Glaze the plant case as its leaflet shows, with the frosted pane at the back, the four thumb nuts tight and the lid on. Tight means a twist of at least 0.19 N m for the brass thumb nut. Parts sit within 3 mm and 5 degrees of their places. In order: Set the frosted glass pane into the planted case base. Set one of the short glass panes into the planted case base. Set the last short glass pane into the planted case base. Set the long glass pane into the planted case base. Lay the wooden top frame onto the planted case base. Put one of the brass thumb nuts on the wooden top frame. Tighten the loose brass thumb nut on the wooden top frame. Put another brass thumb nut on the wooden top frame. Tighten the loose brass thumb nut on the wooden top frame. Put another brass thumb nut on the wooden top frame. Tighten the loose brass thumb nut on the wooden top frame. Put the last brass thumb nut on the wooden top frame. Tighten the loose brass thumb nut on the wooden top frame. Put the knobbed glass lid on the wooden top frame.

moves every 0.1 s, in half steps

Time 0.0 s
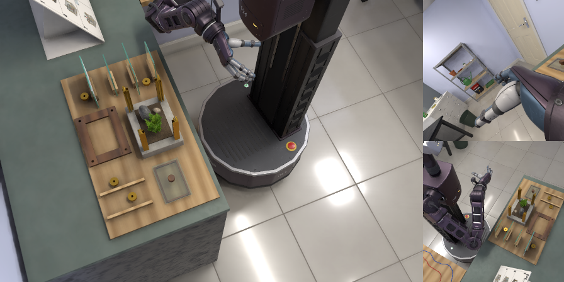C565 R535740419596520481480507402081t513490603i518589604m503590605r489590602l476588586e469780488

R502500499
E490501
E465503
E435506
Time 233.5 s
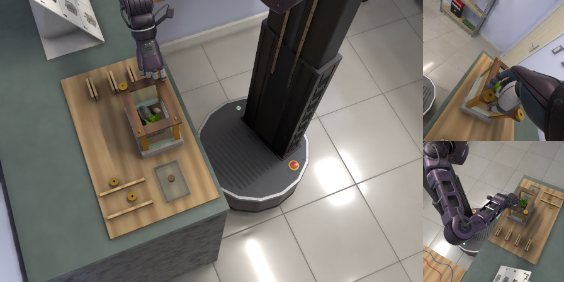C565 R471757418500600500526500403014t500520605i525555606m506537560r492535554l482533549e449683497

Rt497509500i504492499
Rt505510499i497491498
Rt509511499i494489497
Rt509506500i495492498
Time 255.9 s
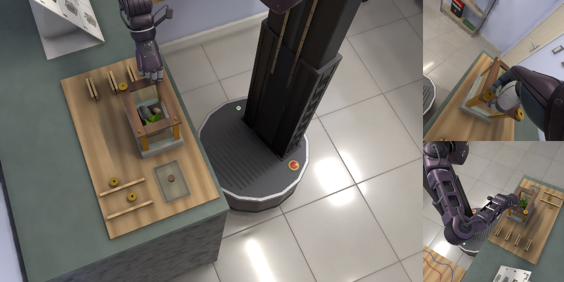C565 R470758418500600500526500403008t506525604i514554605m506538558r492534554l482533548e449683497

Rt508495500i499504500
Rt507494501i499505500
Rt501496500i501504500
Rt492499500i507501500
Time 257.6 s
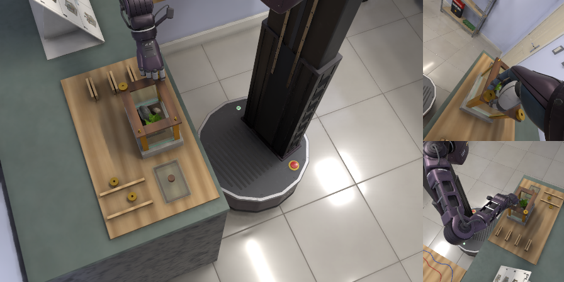C565 R471758418500600500526500404006t503527603i518553605m506538558r492534554l482533548e449683497

Rt513508498
hold
Rt507496500i498503500
Rt506493500i498506500
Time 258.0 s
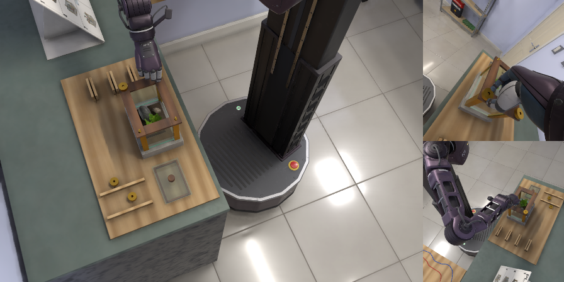C565 R470758418500600500526500403008t509525604i513554605m506538558r492534554l482533548e449683497

Rt504493500i499505500
Rt497497500i505503500
Rt489501500i511498500
Rt486506500i514495500
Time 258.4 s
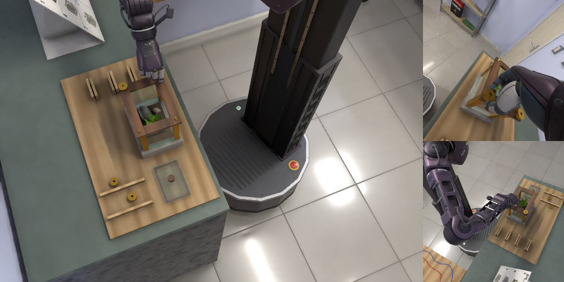C565 R471757418500600500526500403017t510519604i515559605m506538558r492534554l482533548e449683497

Rt489508500i510493500
Rt497509500i503492499
Rt504510500i496490498
Rt509510499i494489497
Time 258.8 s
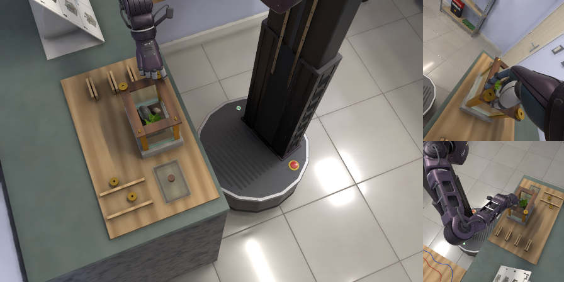C565 R471757418500600500526500403003t499529604i526550605m506538558r492534554l482533548e449683497

Rt509506500i494492498
hold
Rt509505499i495493497
Rt510506498i495493497
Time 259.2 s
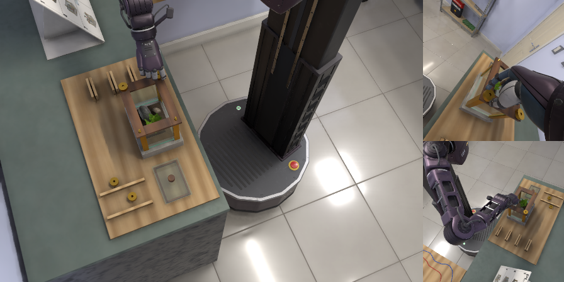C565 R471757418500600500526500403003t501528604i523551605m506538558r492534554l482533548e449683497

Rt511506498i494493497
Rt511506498i493493497
Rt512507498i494492497
Rt512508498i495491497
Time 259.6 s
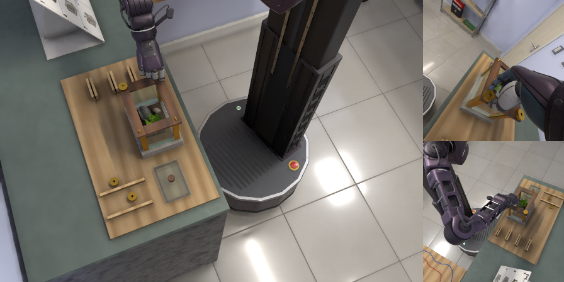C565 R471757418500600500526500404007t503526603i518553605m506538558r492534554l482533548e449683497

Rt512508498
Rt508507498i499492498
Rt507500500i500498500
Rt506494500i499505500
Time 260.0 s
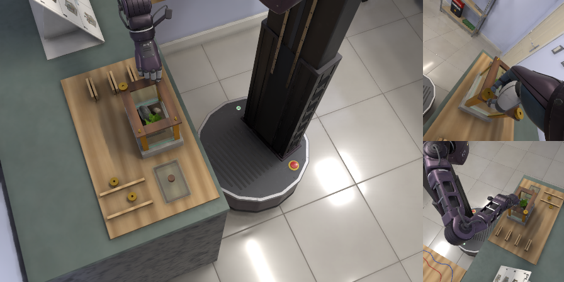C565 R470758418500600500526500403007t508526603i513554605m506538558r492534554l482533548e449683497

Rt506493501i499506500
hold
hold
Rt499499500i500501500
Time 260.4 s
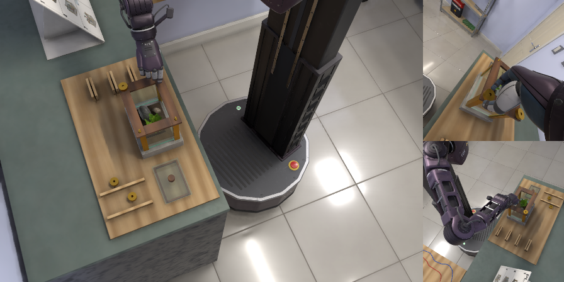C565 R471757418500600500526500403017t513519604i512560605m506538558r492534554l482533548e449683497

hold
Rt499500500m500500501
Rm499500502r499500501l500500501
Rr499500502
Rl500500501
Rt500497501i500504501m500500501l500500501
Rt500489502i500512502m500500501
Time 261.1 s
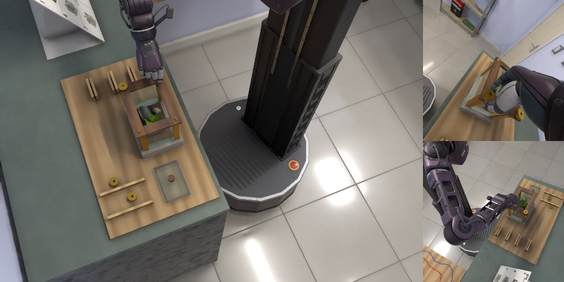C565 R471757418500600500526500403020t512517605i512563606m505538560r491533556l482533550e449683497

Rt500478501i500523500m500500501
Rt500476499i500522498m500500501
Rt501483497i501515497m500499502
Rt500490498i501508498
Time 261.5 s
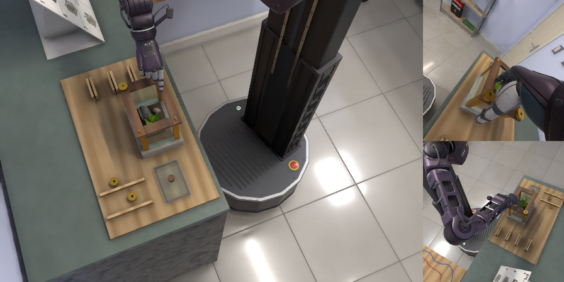C565 R471757418500600500526500403056t513493604i513587605m505537562r491533556l482533550e449683497

hold
hold
hold
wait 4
R503500499500492500500t500506501i499494501
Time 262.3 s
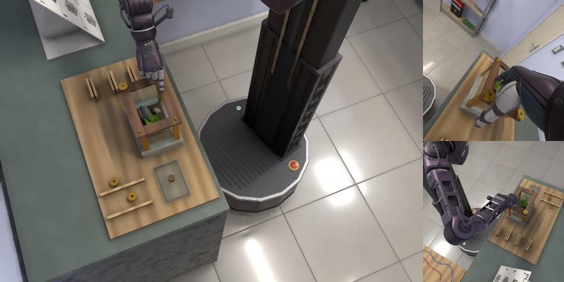C565 R471757418500600500526500403060t513490603i513588604m505537563r491533556l482533550e449683497

R503500499500486500500t500512498i499488495
R502500497500482500500t500515492i500488492
R502500497500480500500t500513487i500491488
R504500497500480500500t500510489i501492490
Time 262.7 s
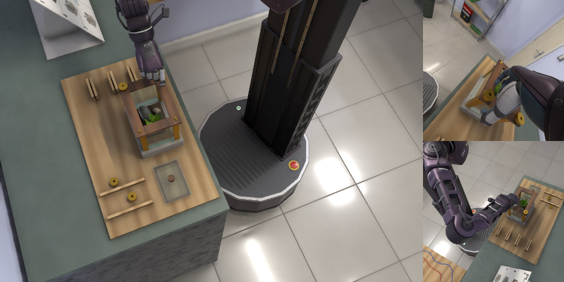C565 R471758418500600500537500407036t513506597i513573597m505537563r491533556l482533550e448681494

R503500499500480500500t501510494i501490494
R503500499500480500500t500501500i500499499
R504500497500480500500t500504499i500495498m500500498r500500498l500500498e492484482
R504500497500480500500t500501499i500498499m500500499r501500500l500499500
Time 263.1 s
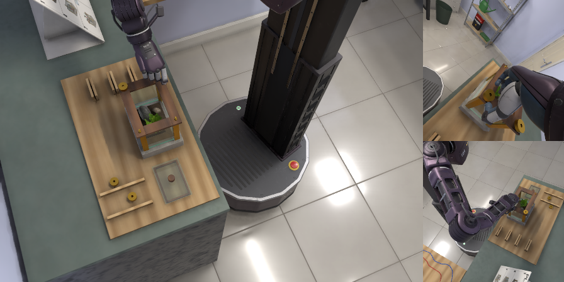C565 R471758418500600500550500414027t513512592i513566592m505537562r491533555l482533550e446678491

R503500499500480500500t500504498i501495498r500500499l501500500
R503500499500478500500i500498500m500500501r500500501l500500501
R503502499500478500500t500501500i500498500
R504502497502480501500t501501500i500500501
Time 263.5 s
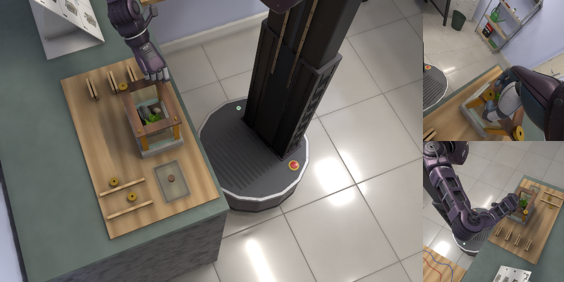C565 R471758418500600500563500422021t513516590i514562591m505537562r492533555l482533550e446678489

R504502497502480501500t501500500i500498500
R504504497500482500500t500501500i500501500
R503508499500486500500
R503512499500492500500i500501500
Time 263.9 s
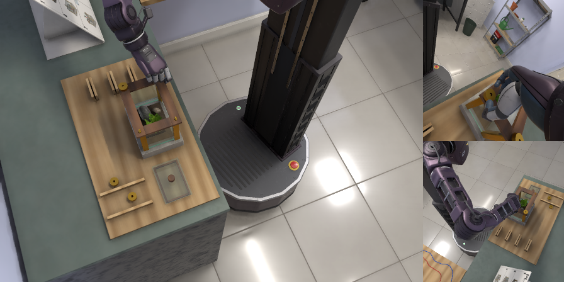C565 R471759418500600500572500431020t514517590i514562591m505537562r492533555l482533550e446680487

R503512499
hold
hold
hold
Rt501505500i501495500
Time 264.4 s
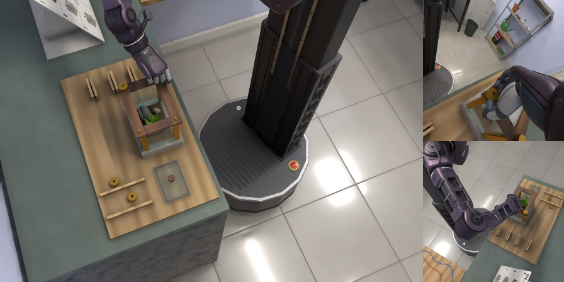C565 R471761418500600500573500432020t513517590i514562591m505537562r492533555l482533550e446681486

hold
Ri501495500
Rt500499500i500495500
R503500499t500497500i500495500
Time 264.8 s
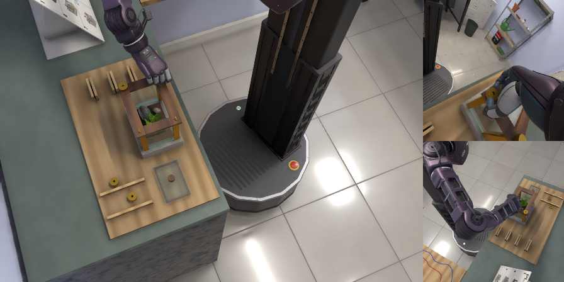C565 R471761418500600500573500432013t514520591i515556591m505537562r492533555l482533550e446681486

Ri500495500
Ri501495500
Rt500508498i501494497m500500499r500500499l501500499
Rt501516494i502488492m500500497r500500498l501500498
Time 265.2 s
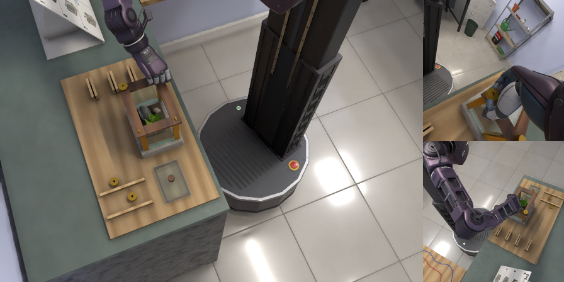C565 R471761418500600500573500432013t514519590i515552592m505537562r492533555l482533550e446681486

Rt502522491i504483488r500500497
Rt502519491m500500497l501500498
Rt503520490i505480487m500500497r500500498l500500498
Rr500500498
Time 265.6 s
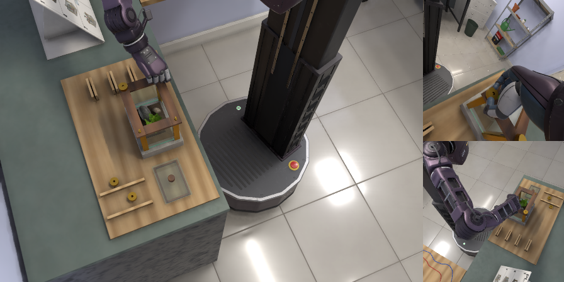C565 R471761418500600500573500432010t514522591i515553592m505537558r492533552l483533547e446681486

Rm500500497r500500498l500500498
hold
R503500499500502500500m500500498r500500498l501501498
R503500499500510500500m500500498r500500498
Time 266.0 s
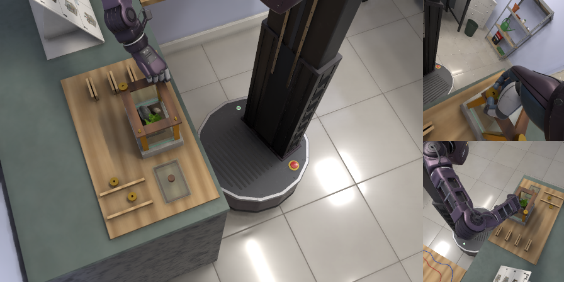C565 R471761418500600500573500432010t514523591i515553592m505537555r492533551l482533545e446681486

R504500497500518500500
R504500497500522500500m500501498r500501498l500500499
R502500497500524500500
R502500497500526500500
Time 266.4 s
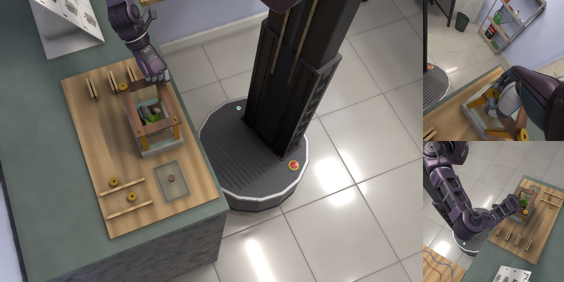C565 R471761418500600500563500422010t512523591i515554592m505538553r492534548l482534544e446680488

R501502498500526500500e499488506
R502500497500526500500
R502500497502526501500
R501502498502526501500
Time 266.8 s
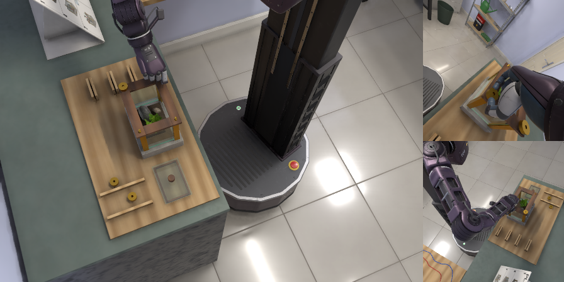C565 R471760418500600500548500412010t512523591i515554592m505538553r492534548l482534544e446678489

R501502498500526500500
R501502498500520500500
R501502498500514500500
R501502498502512501500
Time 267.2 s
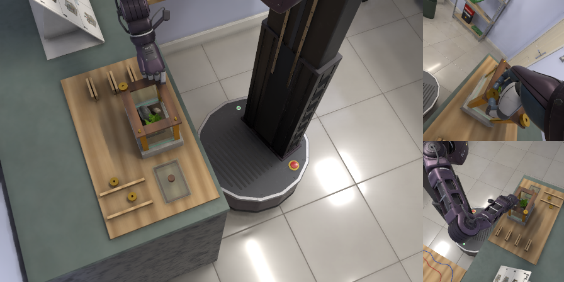C565 R471760418500600500536500407010t511523591i514554592m505538553r492534548l482534544e447681493

R500502496502512501500
R499502497500510500500
R499502497500510500500
R499502497500510500500
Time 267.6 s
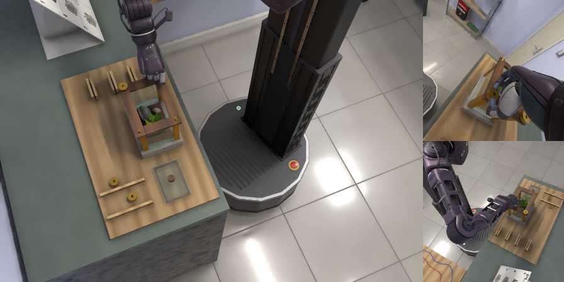C565 R471760418500600500530500405010t510523591i515554593m505538553r492534548l482534544e448683494

R499502497499510502500t508520488r500501499l500501499
R499502497501510503500
R499502497502512501500
R499502497500512500500
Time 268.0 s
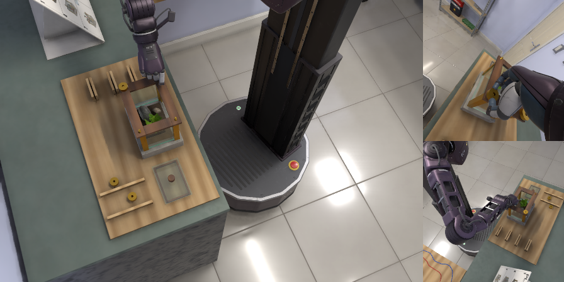C565 R471760418500600500524500403010t510523591i515554593m505538553r492535547l482535543e449685496

R499502497500510500500t509520488r499501500
R501500498502496501500
hold
R501500498500498500500
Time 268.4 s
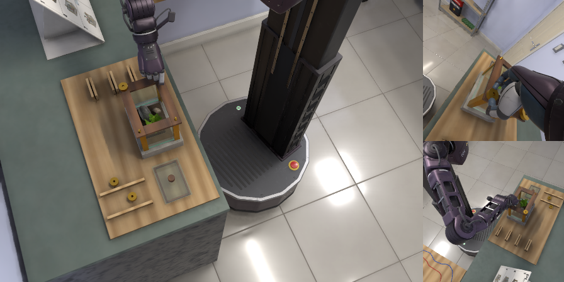C565 R471760418500600501525501403010t510523591i515554593m505538553r491536547l482535543e449685496

hold
hold
R501500498500508500500
R501500498500512500500
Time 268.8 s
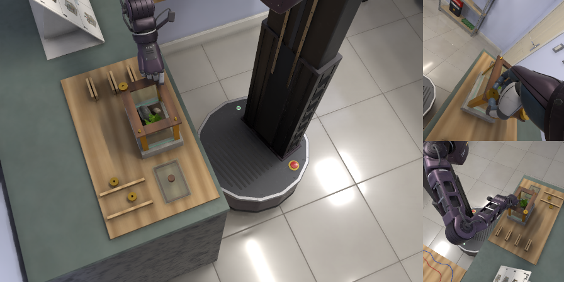C565 R471760418500600500524500403010t510523591i515554593m505538553r491536547l482535543e449685496

R501500498500514500500
R501500498502514501500
R501500498502512501500
R501500498500508500500t510520488i504480487
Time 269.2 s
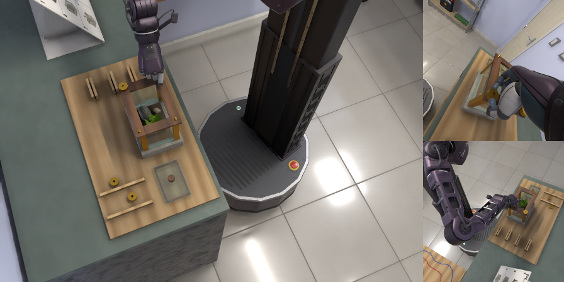C565 R471760418500600501517501401010t510523591i515554593m505538553r491536547l482535543e450687497

R501500498499506502500
hold
R503500499500506500500
hold
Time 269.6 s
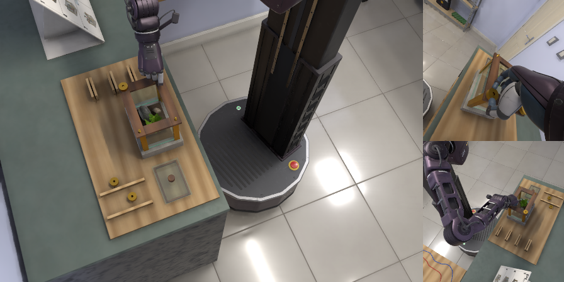C565 R471760418500600500514500401010t510523591i516554593m505538553r491536547l482535543e450687498

hold
Rt509516491i502483490
Rt503506498i500494498
Rt500499500i500501500
Rt499496500i500503500
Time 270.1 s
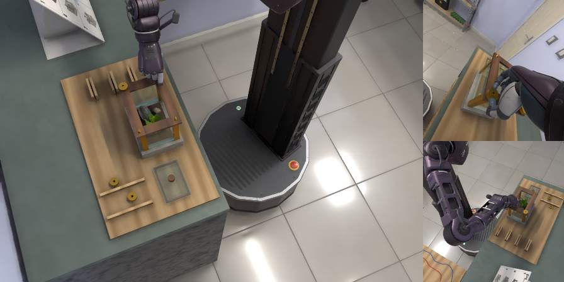C565 R471760418500600500513500401011t510522592i516554593m505538553r491536547l482535543e451688498

Rt500494501i500505500
R502500497t502492500i499509499m500499504r500500503l500500502
Rt503497499i498506499m500500505r500499503l500499502
Rt503500499m500500506r500498506l501498505
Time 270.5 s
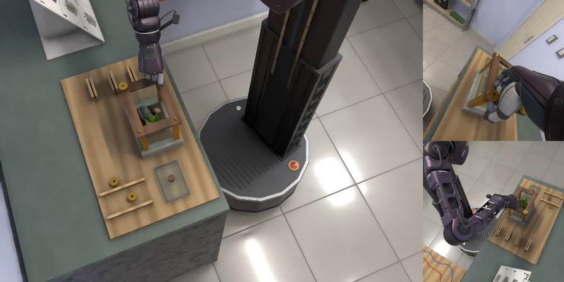C565 R471760418500600500513500401021t510515592i515561592m505537555r491535549l482535544e451688498

R500498500m500500505r500499504l500499503
R503484499t502501499m500499504r500500503
R503472499i500499499m500499503r500500502l500500501
R503470499i500499500m500500502l501499502
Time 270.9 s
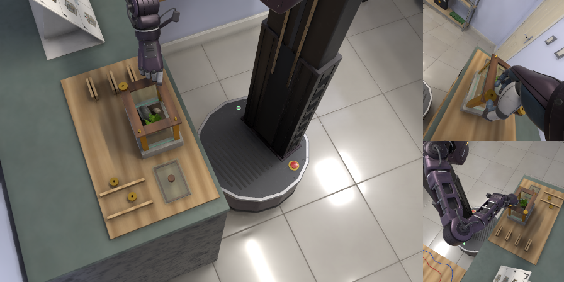C565 R471758418500600500512500401020t513517590i514562592m505536561r491534554l482533547e450686499

R501474498r500500502
R503484499
Rr500500501l500500501
hold
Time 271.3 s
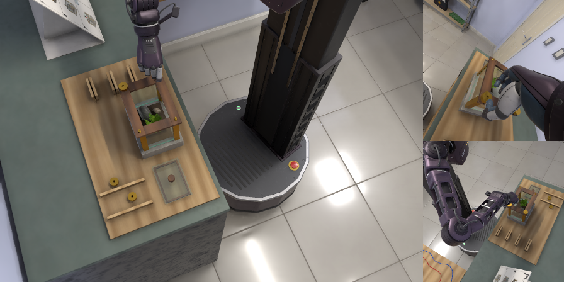C565 R471754418500600500512500401020t514517590i514562592m505537562r491534556l482532550e450685500

hold
hold
hold
R500500496
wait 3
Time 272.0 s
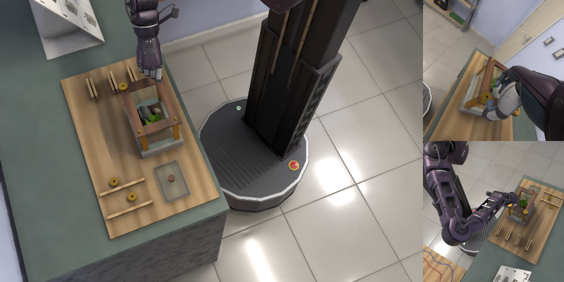C565 R471754418500600500512500401020t514517590i514562592m505537562r491534556l482532550e450685499

R503474499
R503452499
R503462499
R503486499
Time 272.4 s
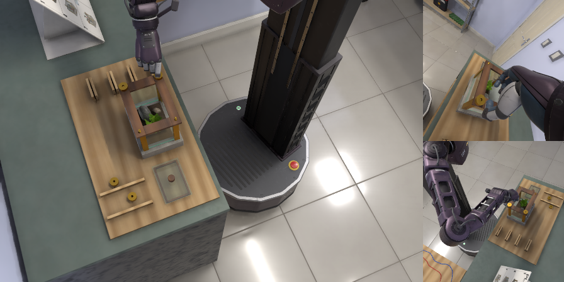C565 R471748418500600500512500401020t514517590i514562592m505537562r491534556l482532550e450682500

R503498499
hold
hold
B501502500
B503509500
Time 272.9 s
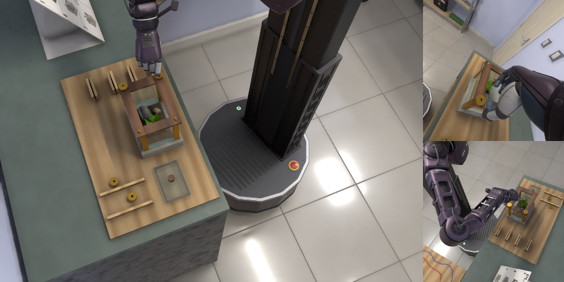C565 R471748418500600500512500401020t514517590i514562592m505537562r491534556l482532550e450682500

B506519500
B509530500
B512539500
B514547500
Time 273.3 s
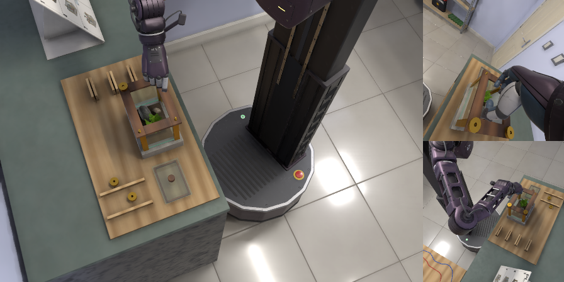C565 R477748404500600500512500401020t514517590i514562592m505537562r491534556l482532550e454682489

B516554500
B518559500
B519563500
B520565500
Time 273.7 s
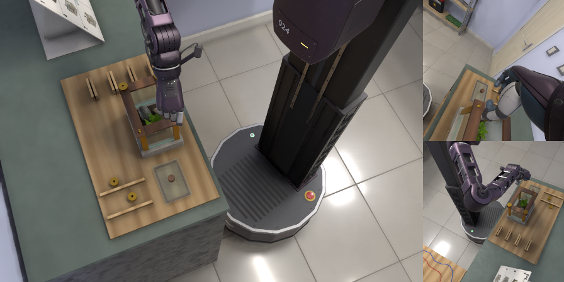C565 R487748379500600500512500401020t514517590i514562592m505537562r491534556l482532550e464682465

B520566500
B520564500
B519562500
B518557500
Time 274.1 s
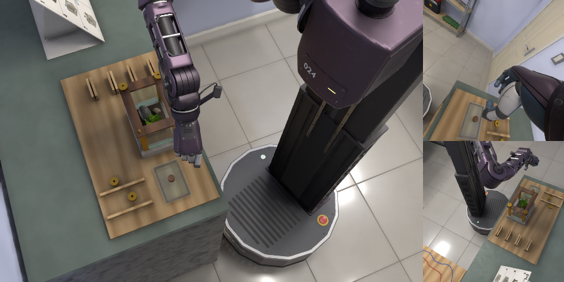C565 R498748353500600500512500401020t514517590i514562592m505537562r491534556l482532550e475681439

B516552500
B513543501
B510535501
B508526500
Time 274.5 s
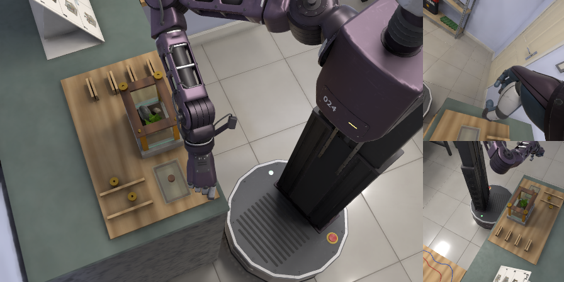C565 R506748335500600501513501401020t514517590i514562592m505537562r491534556l482532550e483681420

B505516499
hold
hold
B500500500
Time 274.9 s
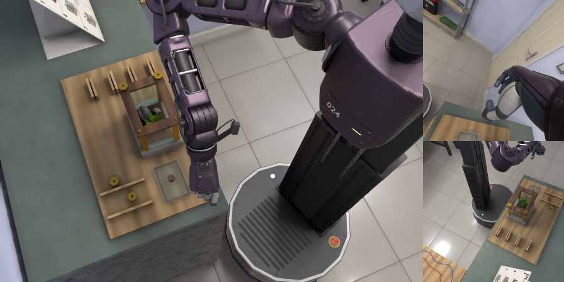C565 R506748334500600500512500401020t514517590i514562592m505537562r491534556l482532550e485681416

E490499
E465495
E432490
E400485
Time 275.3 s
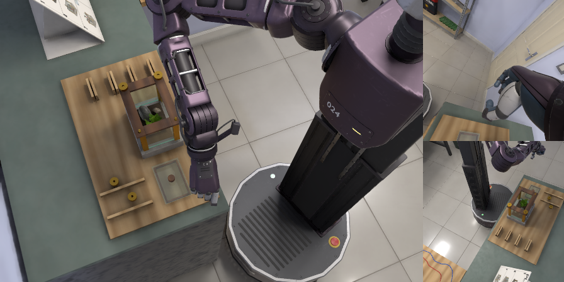C565 R507748333500600500512500401020t514517590i514562592m505537562r491534556l482532550e485682416

E379482
E373481
E386483
E416487
